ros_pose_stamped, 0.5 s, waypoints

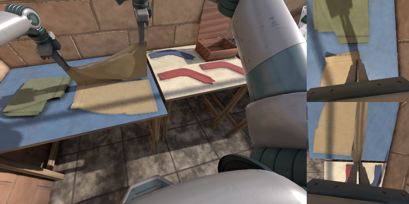R 778 -181 267, 21 -2 -98, 97 -11 21, 6. L 828 245 165, 21 -3 -98, 97 -11 21, 6. Base. Head -19 50. Camera 130 -25 565, 60 -21 -77, -32 -95 0
right_pose: {position: {x: 0.7784, y: -0.1812, z: 0.2667}, orientation: {x: 0.740, y: 0.664, z: 0.072, w: 0.079}}
right_gripper: {position: 0.0065}
left_pose: {position: {x: 0.8280, y: 0.2449, z: 0.1646}, orientation: {x: 0.740, y: 0.664, z: 0.070, w: 0.081}}
left_gripper: {position: 0.0065}
base: {forward: 0.0000, left: 0.0000, turn_left: 0.000}
head: {pan: -0.330, tilt: 0.881}

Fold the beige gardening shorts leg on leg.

right_pose: {position: {x: 0.7634, y: -0.1807, z: 0.2435}, orientation: {x: 0.738, y: 0.662, z: 0.086, w: 0.096}}
right_gripper: {position: 0.0077}
left_pose: {position: {x: 0.8153, y: 0.2482, z: 0.1520}, orientation: {x: 0.738, y: 0.663, z: 0.083, w: 0.098}}
left_gripper: {position: 0.0069}
base: {forward: -0.0001, left: 0.0000, turn_left: 0.000}
